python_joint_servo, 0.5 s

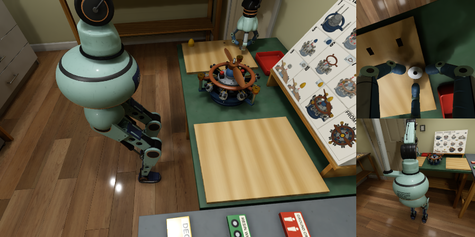R joints -14 50 73 -3 49 62, 573 152 823, -1 0 -100, 69 -72 0, 44, tips 0 -30 132, 26 15 132, -26 15 133. Torso joints 268. Base. Camera 204 -758 1342, 2 67 -74, 100 -8 -4
arm.servo_j([-0.249, 0.880, 1.281, -0.047, 0.850, 1.082])
arm.gripper.move(0.044)
arm.move_thumb(0.000, -0.030, 0.132)
arm.move_index(0.026, 0.015, 0.132)
arm.move_middle(-0.026, 0.015, 0.133)
torso.move(0.268)
base.move(0.000, 0.000, 0.000)

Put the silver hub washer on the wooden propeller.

arm.servo_j([-0.248, 0.902, 1.277, -0.048, 0.830, 1.082])
arm.gripper.move(0.026)
arm.move_thumb(0.000, -0.022, 0.132)
arm.move_index(0.018, 0.011, 0.133)
arm.move_middle(-0.018, 0.010, 0.133)
